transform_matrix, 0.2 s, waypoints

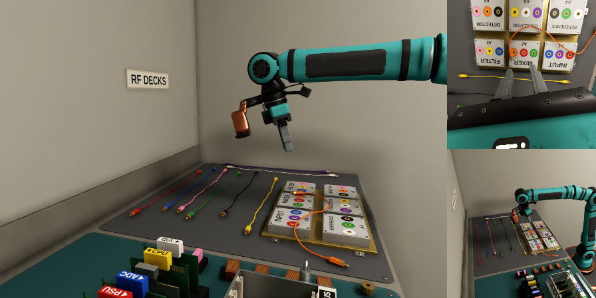R 634 -70 192, -28 -8 -96, -29 96 0, 32. Base. Camera 520 740 342, 35 -92 -19, -93 -35 -1
matrix: -0.917 -0.285 -0.278 0.634 -0.274 0.958 -0.080 -0.070 0.289 0.003 -0.957 0.192; gripper: 0.032
base: 0.000 0.000 0.000

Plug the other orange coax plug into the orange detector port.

matrix: -0.827 -0.539 -0.163 0.613 -0.530 0.842 -0.098 -0.034 0.190 0.005 -0.982 0.203
